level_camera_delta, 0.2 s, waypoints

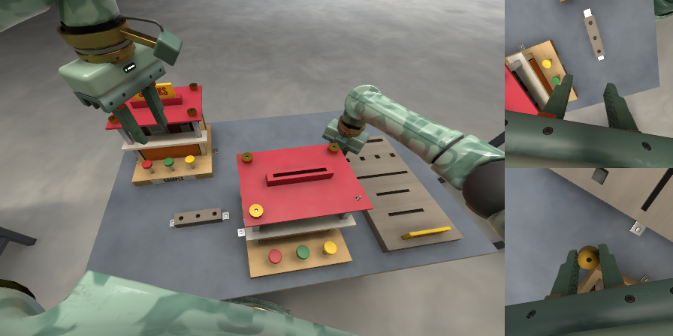R 269 489 408, 1 100 0, 76 0 -65, 26. L -178 227 259, 0 100 0, -40 0 -92, 42. Base. Camera 583, 0 80 60, 100 0 0

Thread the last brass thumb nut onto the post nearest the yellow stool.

R511446488499487500490 L500500500 B500500500
